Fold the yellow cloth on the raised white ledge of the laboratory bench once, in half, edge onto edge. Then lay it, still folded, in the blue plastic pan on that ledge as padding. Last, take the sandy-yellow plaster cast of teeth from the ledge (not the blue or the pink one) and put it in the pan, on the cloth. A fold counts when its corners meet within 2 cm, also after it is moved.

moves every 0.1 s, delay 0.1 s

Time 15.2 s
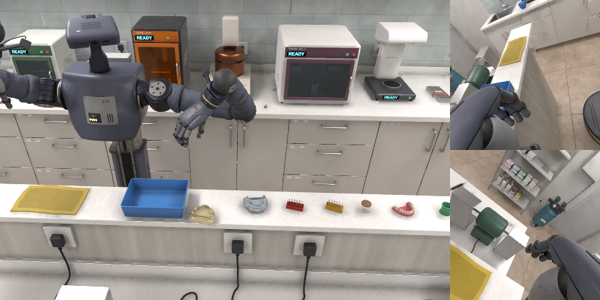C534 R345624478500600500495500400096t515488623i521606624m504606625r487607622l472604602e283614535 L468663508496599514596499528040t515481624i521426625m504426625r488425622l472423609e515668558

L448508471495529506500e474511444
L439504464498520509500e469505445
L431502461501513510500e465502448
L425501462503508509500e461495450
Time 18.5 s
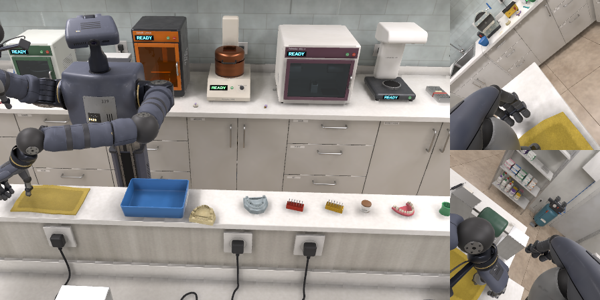C534 R345624478500600500495500400096t515488623i521606624m504606625r487607622l472604602e283614535 L344686470500600500600500493040t515481624i521426625m504426625r488425622l472423609e438648502

L500508500
L501506500
hold
hold
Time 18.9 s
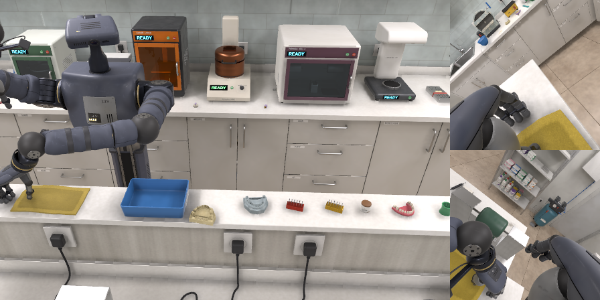C534 R345624478500600500495500400096t515488623i521606624m504606625r487607622l472604602e283614535 L344689470500600500600500493040t515481624i521426625m504426625r488425622l472423609e438649502

hold
Lt501496500i500504500m500504500r500504500l500504500
Li500505500r500505500l500505500
Lt500496500m500504500r500505500l500505500
Lt500496500i500505500m500504500r500505500l500505500
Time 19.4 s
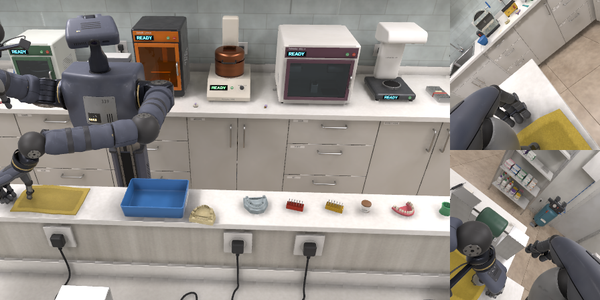C534 R345624478500600500495500400096t515488623i521606624m504606625r487607622l472604602e283614535 L345689470500600500600500493034t515479624i521430625m504429625r488429622l472427609e438649502

Lt500496500i500505500m500504500r500505500l500505500
Lt500496500i500505500m500504500r500505500l500505500
Lt501496500i500505500m500504500r500505500l500505500
Lt501495500i500505500m500504500r500505500l500505500
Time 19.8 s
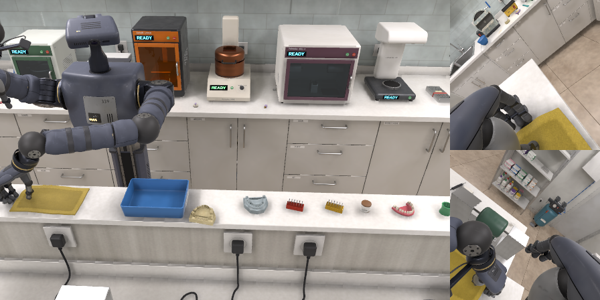C534 R345624478500600500495500400096t515488623i521606624m504606625r487607622l472604602e283614535 L345689470500600500600500493028t514477624i521435625m504433625r488434622l472432609e438649502

Li500505500m500504500r500505500l500505500
Lt500495500i500505500m500504500r500505500l500505500
Lt500494500i500505500m500504500r500505500l500505500
Lt500494500i500505500m500504500r500505500l500505500
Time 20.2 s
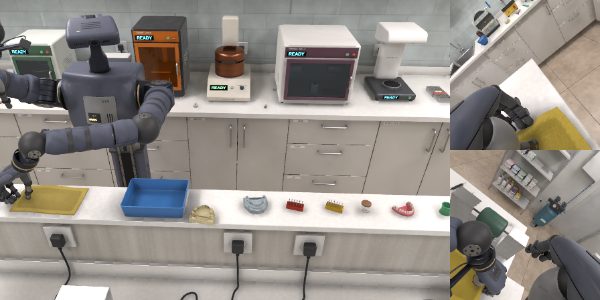C534 R345624478500600500495500400096t515488623i521606624m504606625r487607622l472604602e283614535 L345689470500600500600500493019t515474624i521441625m504438625r488440622l472439609e438649502

Lt501494500i500505500m500505500r500505500l500505500
Lt501494500i500506500m500505500r500506500l501505500
Lt501493500i500506500m500505500r500506500l501505500
L499503500t501493500i500506499m500505500r500506500l500505500
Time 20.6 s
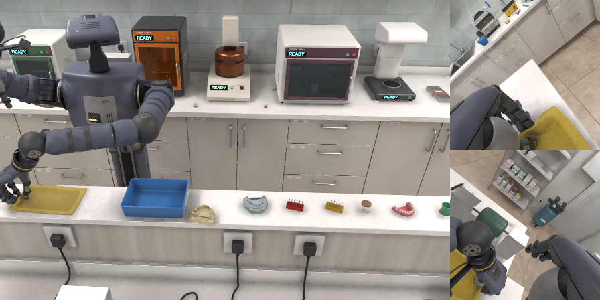C534 R345624478500600500495500400096t515488623i521606624m504606625r487607622l472604602e283614535 L345688470500600500600500493007t514468625i521447626m504445625r487447622l472446609e438649502

Lt501497499i500506498m500505500r500505500l500505500
Lm500505500l500503500
Lm500505500
Lt501487497i499504499m500501499
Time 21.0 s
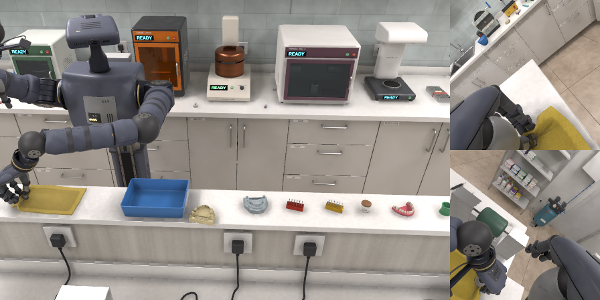C534 R345624478500600500495500400096t515488623i521606624m504606625r487607622l472604602e283614535 L345688470500600500600500493003t514468625i521451625m504449626r487453622l472451609e438649502

Lt503472490i498511495m500504496
Lt505460482i497519491m501507495
Lt506458478i498521489m501509494
Lt506459479m501509495
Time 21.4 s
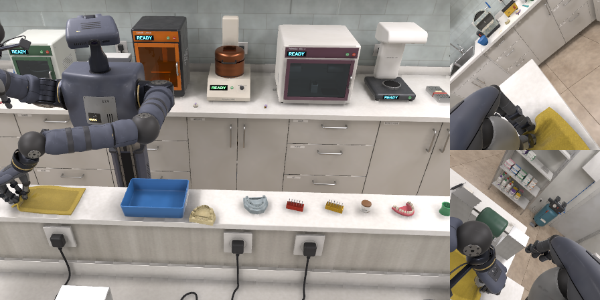C534 R345624478500600500495500400096t515488623i521606624m504606625r487607622l472604602e283614535 L345689470500600500600500493000t514465625i521451625m504450625r487453622l472451609e438649502

Lt506459479
Lm500510495
hold
L500501500
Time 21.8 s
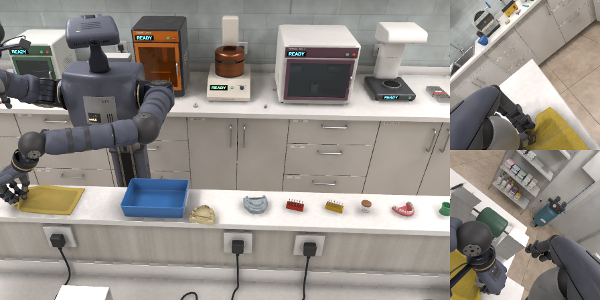C534 R345624478500600500495500400096t515488623i521606624m504606625r487607622l472604602e283614535 L345689470500600500600500493000t514464624i521449626m504449625r487453622l472451609e438649502

L501491500i497524488
L504479499t506460479
L511470498m503510495
L520467498
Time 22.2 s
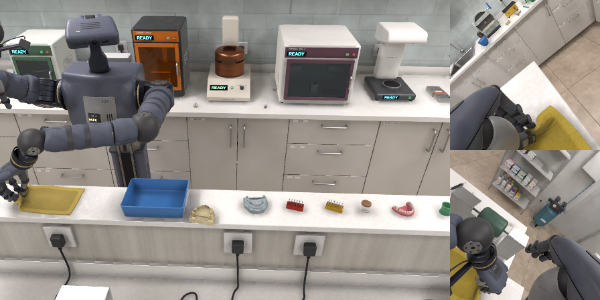C534 R345624478500600500495500400096t515488623i521606624m504606625r487607622l472604602e283614535 L345684470500600500600500493000t515463625i522449626m502450625r487453622l472451609e438647502

L529472498e521486504
L535479497500499501500m499511494e528491504
L536492497501499503500e533502504
L535505497501500504500e536511505
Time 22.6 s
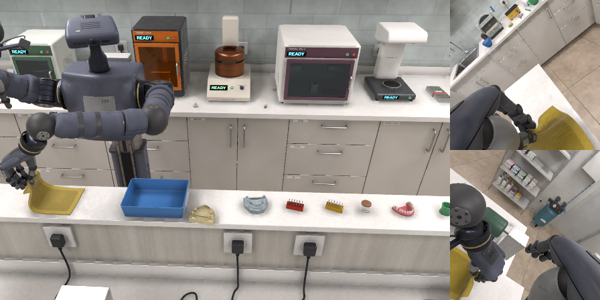C534 R345624478500600500495500400096t515488623i521606624m504606625r487607622l472604602e283614535 L359672469498600499600502494000t516463625i522449626m508450625r487453622l472451609e451643504

L531514498501500505500e534516505
L526517498501500505500
L521519499500500505500
L517519500500500504500
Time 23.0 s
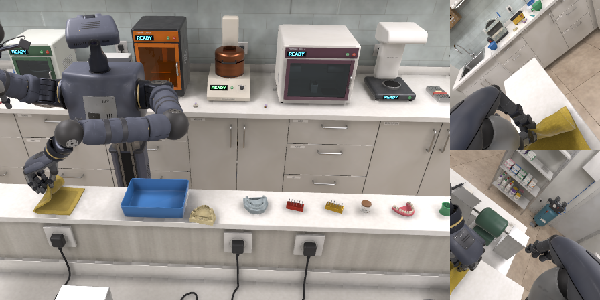C534 R345624478500600500495500400096t515488623i521606624m504606625r487607622l472604602e283614535 L371678468491600501599509494000t517463625i522449626m508449625r487453622l472451609e464650507

L513518500500500503500
L508515499501500503500
L503509500
L501503500500500500500
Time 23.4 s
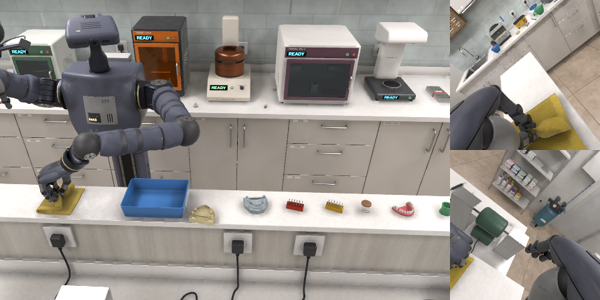C534 R345624478500600500495500400096t515488623i521606624m504606625r487607622l472604602e283614535 L376685468486599501599514494000t517463625i522449626m508449625r487453622l472451609e469655508

hold
hold
L504500500
L509501499
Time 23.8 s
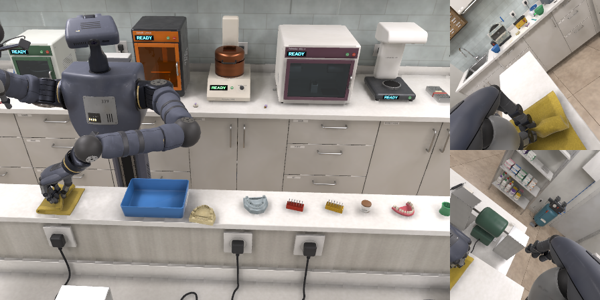C534 R345624478500600500495500400096t515488623i521606624m504606625r487607622l472604602e283614535 L376685468486599501599514494000t517463625i522449626m508449625r487453622l472451609e470656508

hold
L503500500
hold
hold
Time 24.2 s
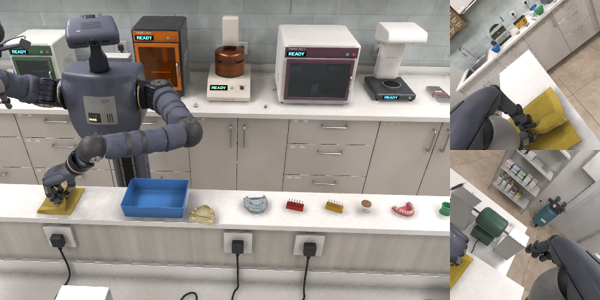C534 R345624478500600500495500400096t515488623i521606624m504606625r487607622l472604602e283614535 L379686467486599501599514494000t517463625i522449626m508449625r487453622l472451609e471656509

L501500500500501502500
L503500500500501503500
L505500500500501504500
L505500500500502504500
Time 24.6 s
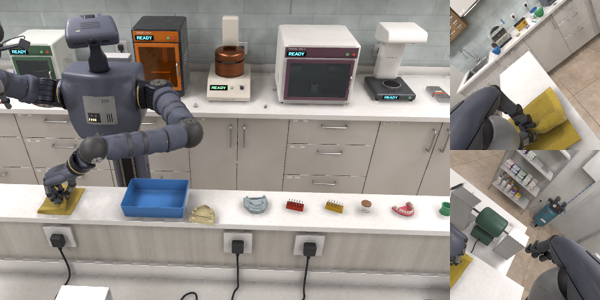C534 R345624478500600500495500400096t515488623i521606624m504606625r487607622l472604602e283614535 L379686467484599501598516493000t517463625i522449626m508449625r487453622l472451609e472657509

L504500500500502504500
L503500500501501504500
Le504500501
L501500500
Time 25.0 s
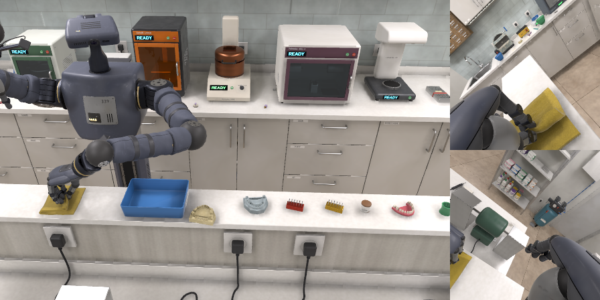C534 R345624478500600500495500400096t515488623i521606624m504606625r487607622l472604602e283614535 L381685467478598502597522491000t517463625i522449626m508449625r487453622l472451609e474660510

hold
hold
Lt504462480i496524488r500499500
L501500500500500499500t502474488i497513494m496504497r499493501l498494501
L502500500499500497500t499499497i499492500m497490499r499482501l498484501
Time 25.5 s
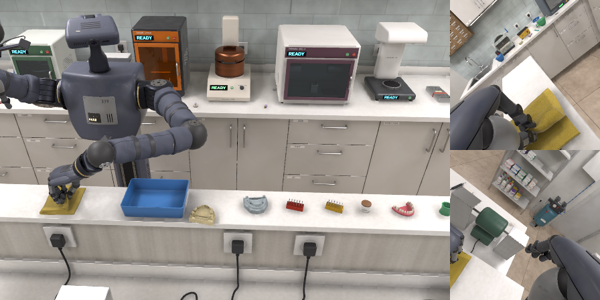C534 R345624478500600500495500400096t515488623i521606624m504606625r487607622l472604602e283614535 L381686467477597502597523491000t517463625i522449626m508449625r487453622l472451609e474660510

L502499501499500497500t499517500i499480500m498478501r499475500l499477500
L503499501500500496500t499521501i500480500m499482500r500479500l501480499
L504499500500500495500t499519501i500482499m499484500r501489499l502488499
L506497500499500495500t500507500i500493499m499494500r501496499l502494499
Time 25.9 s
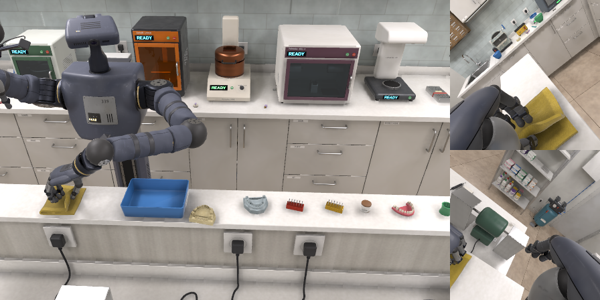C534 R345624478500600500495500400096t515488623i521606624m504606625r487607622l472604602e283614535 L382685467482598502598518491027t515474624i521432626m505431626r486430623l471429610e474658510

L508495501499500494500
L508492501500500493500t500499500i500501500
L505489501500499493500
L496483500499497493500
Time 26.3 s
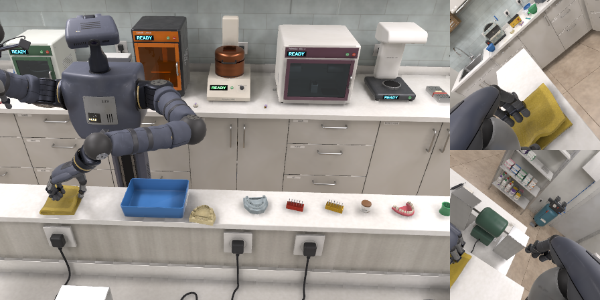C534 R345624478500600500495500400096t515488623i521606624m504606625r487607622l472604602e283614535 L386683467492600501599508491041t515481624i521425625m504425626r487426622l473424609e473652510

L487480499499496494500
L476486499500495496500
L470495498500495498500e477488493
L472499498500496500500
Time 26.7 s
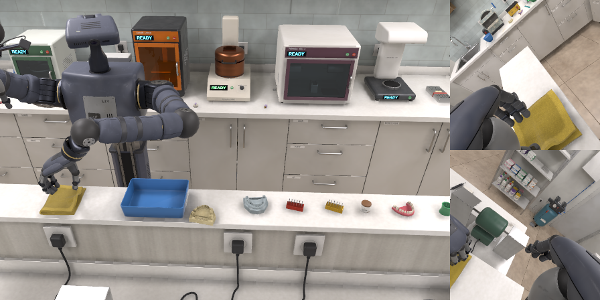C534 R345624478500600500495500400096t515488623i521606624m504606625r487607622l472604602e283614535 L381677467500600500600500497040t515481624i521426625m504425626r487426622l473423609e467647508

L479500498500496500500
L489500499
hold
hold
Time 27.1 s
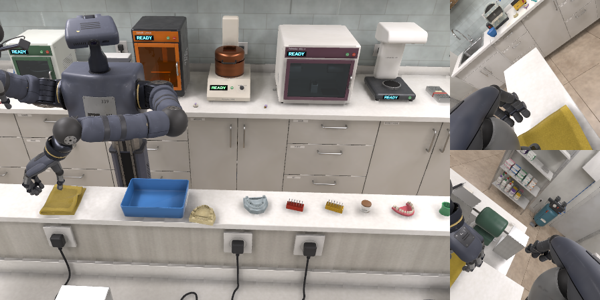C534 R345624478500600500495500400096t515488623i521606624m504606625r487607622l472604602e283614535 L371676466501600500600499502040t515481624i521426625m504425626r487426622l473423609e460645506

hold
L496509505500499499500
L493518509500498497500
L494522509500499496500
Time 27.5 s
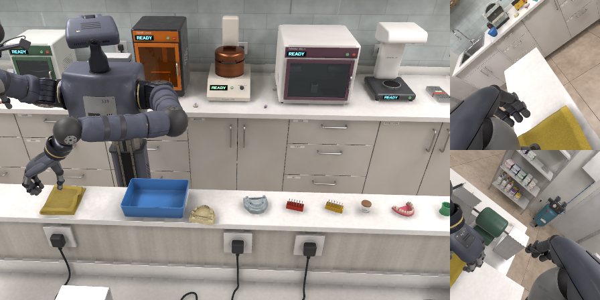C534 R345624478500600500495500400096t515488623i521606624m504606625r487607622l472604602e283614535 L371678467501600500600499503040t515481624i521426625m504425626r487426622l473423609e460645506

L496521506500499497500
L498518503e500504499
L499514502e502504500
L500508500e501502500
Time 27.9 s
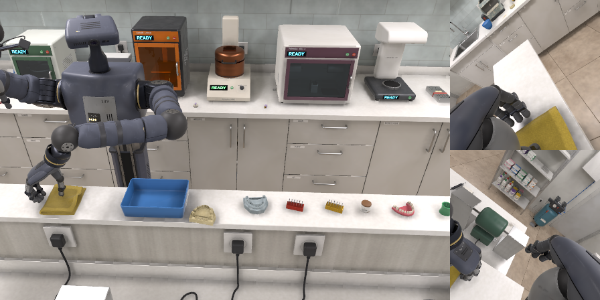C534 R345624478500600500495500400096t515488623i521606624m504606625r487607622l472604602e283614535 L369687470505600500600495504040t515481624i521426625m504425626r487426622l473423609e460647505

hold
hold
Lt501500500
Lt501496500i500504500m500505500r500504500l500505500
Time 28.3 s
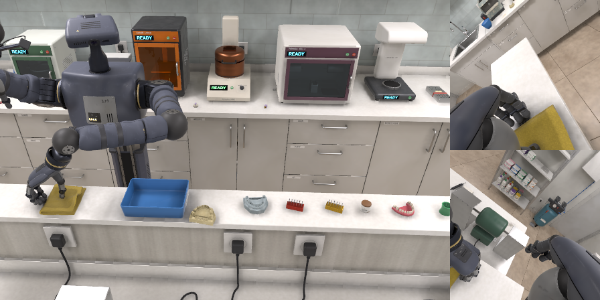C534 R345624478500600500495500400096t515488623i521606624m504606625r487607622l472604602e283614535 L369688470505600500600495504040t514481624i521426625m504425626r487426622l473423609e460648505

Lt501495500i500505500m500506500r500505500
Lt500495500i500505500m500506500r500505500l500505500
L500501500t500495500i500505500m500506500r500505500l500505500
Li500505500m500506500r500505500l500505500
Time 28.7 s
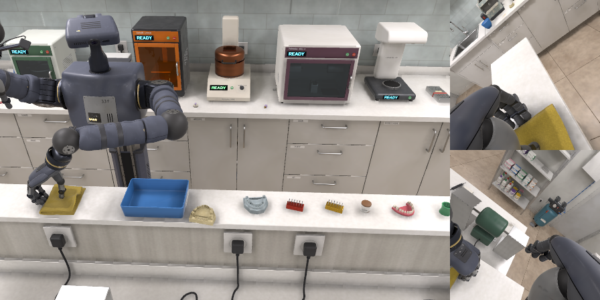C534 R345624478500600500495500400096t515488623i521606624m504606625r487607622l472604602e283614535 L369688470505600500600495505032t515478624i521431625m504431626r487431622l473429609e460648505

Lt500495500i500505500m500506500r500505500l500505500
Lt500495500i500505500m500506500r500505500l500505500
Lt500494500i500505500m500506500r500505500l500505500
Lt501494500i500505500m500506500r500505500l500505500
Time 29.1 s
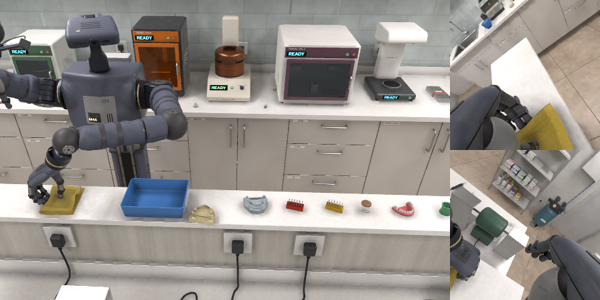C534 R345624478500600500495500400096t515488623i521606624m504606625r487607622l472604602e283614535 L369688470505600500600495504021t514475625i521438625m504440626r487438622l473436609e460648505

Lt501494500i500505500m500506500r500505500l500505500
Lt501493500i500506500m500506500r500505500l500505500
Lt500493500i500506500m500506500r500505500l500505500
Lt500492499i500506499m500507499r500505500l500505500
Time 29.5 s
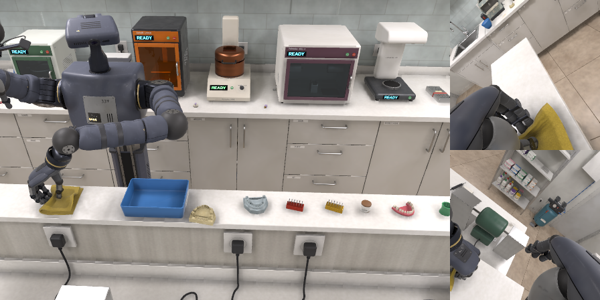C534 R345624478500600500495500400096t515488623i521606624m504606625r487607622l472604602e283614535 L369688470505600500600495504010t515471625i521444626m504447626r487444622l472442609e460647505

Lt500497499i500506499m500507499r500505500l500505500
Li500506499r500506500l500505500
Lr500506500l500505500
Li500505499
